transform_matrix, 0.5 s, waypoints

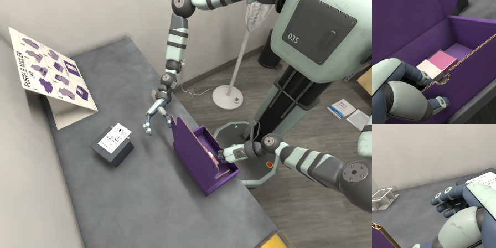R 557 -130 914, 16 92 -36, 98 -17 1, 65, tips 12 2 105, 18 80 105, 3 80 106, -11 80 102. L 381 51 826, 4 -42 -91, -99 12 -10, 0, tips 14 -36 103, 17 -45 104, 4 -43 105, -11 -41 102. Base. Camera 651 198 1510, -27 -43 -86, -85 53 0
right matrix: 0.055 0.985 0.164 0.557 0.351 -0.173 0.920 -0.130 0.935 0.007 -0.355 0.914; gripper: 0.065; thumb: 0.012 0.002 0.105; index: 0.018 0.080 0.105; middle: 0.003 0.080 0.106; ring: -0.011 0.080 0.102
left matrix: -0.154 -0.987 0.042 0.381 -0.899 0.122 -0.420 0.051 0.410 -0.102 -0.906 0.826; gripper: 0.000; thumb: 0.014 -0.036 0.103; index: 0.017 -0.045 0.104; middle: 0.004 -0.043 0.105; ring: -0.011 -0.041 0.102
base: 0.000 0.000 0.000

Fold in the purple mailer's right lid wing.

right matrix: 0.024 0.995 0.094 0.533 0.352 -0.097 0.931 -0.108 0.936 0.011 -0.353 0.912; gripper: 0.071; thumb: 0.013 -0.004 0.104; index: 0.018 0.080 0.106; middle: 0.003 0.080 0.105; ring: -0.011 0.079 0.102
left matrix: -0.152 -0.987 0.042 0.382 -0.898 0.120 -0.423 0.051 0.413 -0.102 -0.905 0.826; thumb: 0.019 -0.071 0.078; index: 0.017 -0.026 0.094; middle: 0.004 -0.030 0.097; ring: -0.009 -0.035 0.099
